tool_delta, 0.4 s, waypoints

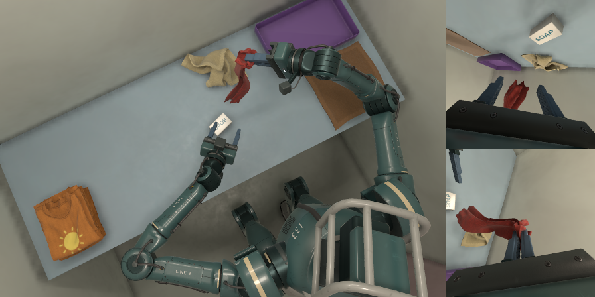R 80 854 363, -83 49 27, -46 -87 16, 5. L 18 1075 209, 27 51 82, -96 4 29, 70. Base. Camera 2061, 0 99 13, 100 0 0

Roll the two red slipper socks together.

R500500500500500500495 L475506505503500502525 B500500500
